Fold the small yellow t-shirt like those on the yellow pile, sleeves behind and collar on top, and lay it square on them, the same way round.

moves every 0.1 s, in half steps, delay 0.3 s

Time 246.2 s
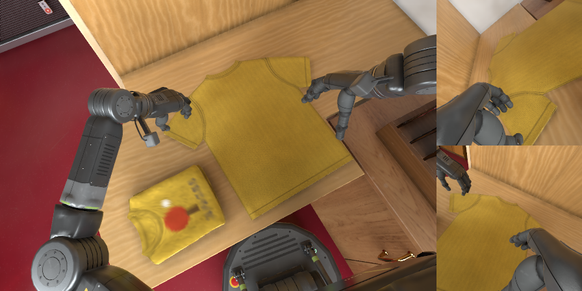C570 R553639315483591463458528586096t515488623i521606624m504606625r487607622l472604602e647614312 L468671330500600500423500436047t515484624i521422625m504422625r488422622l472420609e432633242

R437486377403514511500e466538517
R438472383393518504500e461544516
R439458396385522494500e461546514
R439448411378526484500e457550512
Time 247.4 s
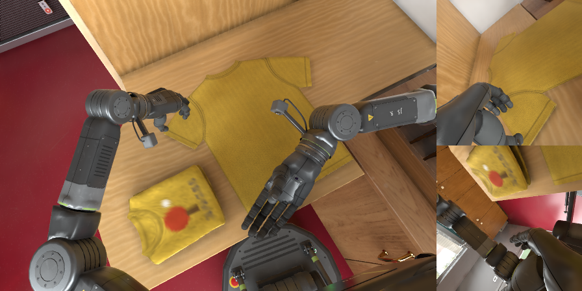C570 R517623264446457428472590467096t515488623i521606624m504606625r487607622l472604602e628632319 L466671330501600500423501436047t515484624i521422625m504422625r488422622l472420609e432633243

R498504505497502497500
R503498497500500500500 B500500500
hold
hold
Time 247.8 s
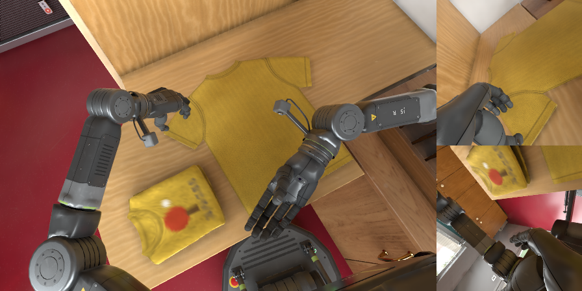C570 R518622263447457427472590467096t515488623i521606624m504606625r487607622l472604602e630632319 L467671331500600500423500436047t515484624i521422625m504422625r488422622l472420609e432633243

R501500502 B500500500
B500500500
R499500503 B500500499
R504498498 B500500500
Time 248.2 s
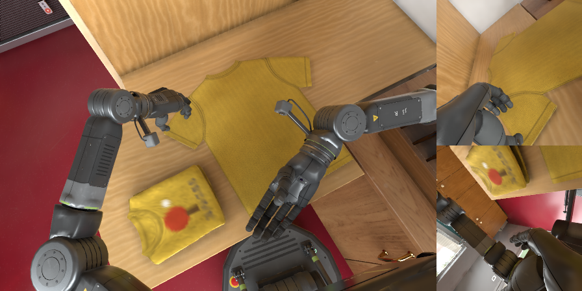C570 R519622263447457427472590467096t515488623i521606624m504606625r487607622l472604602e629632319 L467671330500600500423500436047t515484624i521422625m504422625r488422622l472420609e432633243

Re503484501
Re505474502
hold
hold
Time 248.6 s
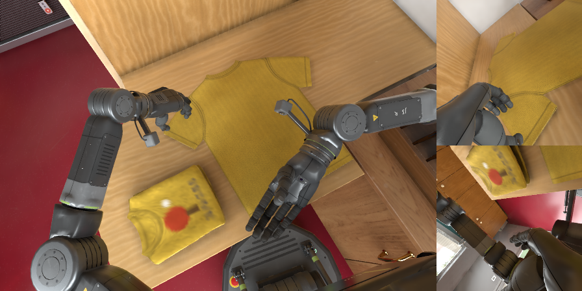C570 R519622263447457427471590467096t515488623i521606624m504606625r487607622l472604602e629632319 L467670331500600500423500436047t515484624i521422625m504422625r488422622l472420609e432633243

hold
hold
hold
hold
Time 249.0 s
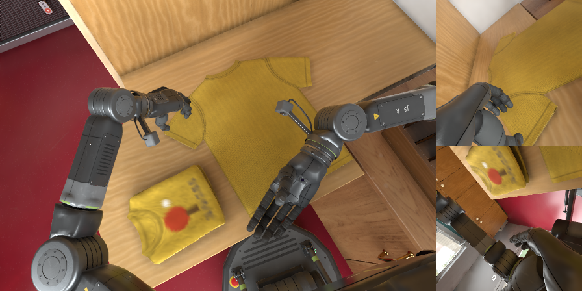C570 R519622263447456427472590467096t515488623i521606624m504606625r487607622l472604602e629628319 L467670331500600500423500436047t515484624i521422625m504422625r488422622l472420609e432633242

hold
hold
Re500492500
Re503468501
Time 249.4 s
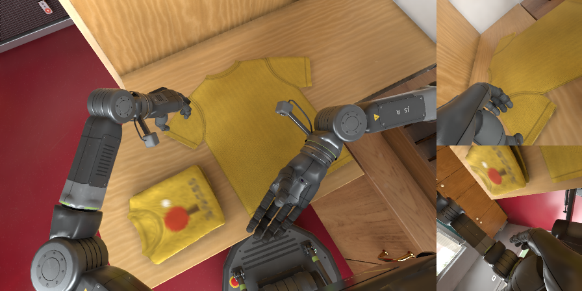C570 R519622263447457427472590467096t515488623i521606624m504606625r487607622l472604602e629629319 L467670330500600500423500436047t515484624i521422625m504422625r488422622l472420609e432633242

Re504444500
Re504434498
Re500432496
Re498434494
